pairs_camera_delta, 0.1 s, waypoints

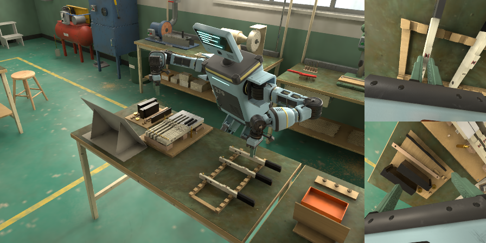R -181 -217 1975, -1 87 50, 24 49 -84, 110. L 400 187 1619, -2 86 50, -63 38 -67, 12. Base. Camera 1032, 1 -86 -50

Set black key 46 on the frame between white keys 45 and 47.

R: position x=+1 y=+0 z=+0 rotation rx=-0.1 ry=+0.0 rz=+0.0 | L: position x=-26 y=-45 z=-10 rotation rx=+0.1 ry=-4.3 rz=-2.5 grip=-12 | base forward=+0 left=+0 turn_left=+0.0
